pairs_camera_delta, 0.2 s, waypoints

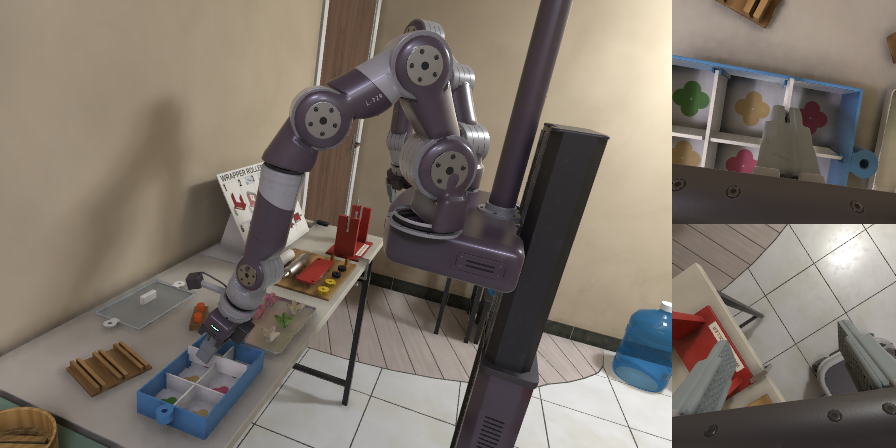R 226 -69 1367, 18 77 61, 73 31 -61, 94. L -247 246 812, -53 75 40, 32 -26 91, 2. Base. Camera 575, 13 -94 -32

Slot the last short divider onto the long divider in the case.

R: position x=+0 y=+0 z=+0 | L: position x=+0 y=+4 z=+1 grip=-2
